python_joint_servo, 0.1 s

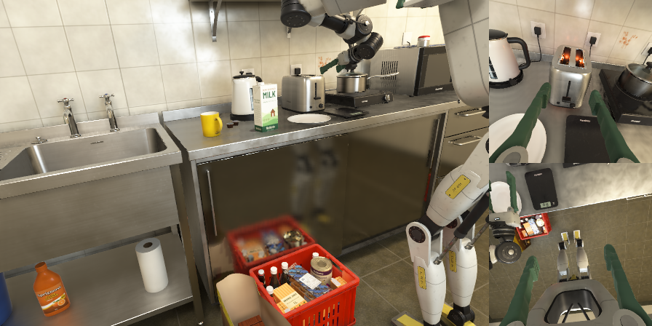R joints 149 11 -88 110 -83 43 -168, 356 -44 1355, -1 0 -100, 0 -100 0, 124. L joints 99 36 -110 130 -36 -88 -39, 574 170 1127, 94 -4 -35, -5 -100 0, 75. Torso joints 552. Camera -542 1084 1207, 87 -35 -35, -39 -92 -7
right.servo_j([2.595, 0.189, -1.534, 1.916, -1.457, 0.759, -2.925])
right.gripper.move(0.124)
left.servo_j([1.736, 0.637, -1.921, 2.263, -0.624, -1.541, -0.683])
left.gripper.move(0.075)
torso.move(0.552)

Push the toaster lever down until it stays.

finish()
